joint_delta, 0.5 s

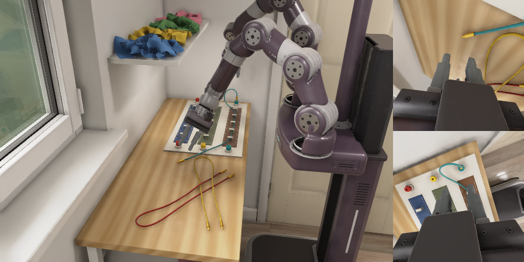R joints 29 2 25 104 -27 46 90, 340 -428 189, -6 -34 -94, -98 19 0, 30. L joints -29 24 27 100 -66 36 2, 480 92 79, 42 38 -82, -89 1 -45, 30. Torso joints 643. Base. Camera 271 1200 713, 13 -88 -46, -99 -15 0

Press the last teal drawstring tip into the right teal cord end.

L465591494477350562238500 B500500500
